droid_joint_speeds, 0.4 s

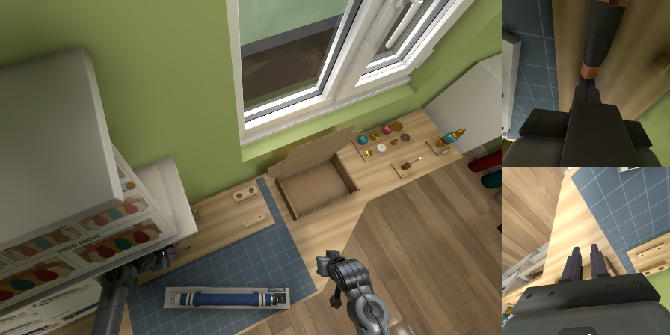R joints -47 5 1 126 -13 -71 16, 192 -250 163, 14 0 -99, 0 100 0, 20. L joints -29 11 14 90 -43 -53 143, 209 325 23, 6 -14 -99, 92 39 0, 6. Torso joints 720. Base. Head 0 69. Camera 216 0 987, 36 0 -93, 0 -100 0

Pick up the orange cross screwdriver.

[0.00, 0.00, 0.00, 0.00, 0.00, 0.00, 0.00, 0.79, -0.02, -0.02, 0.04, 0.07, -0.06, -0.04, 0.04, 1.00, 0.000, 0.000, 0.000, 0.000, 0.00, 0.00]
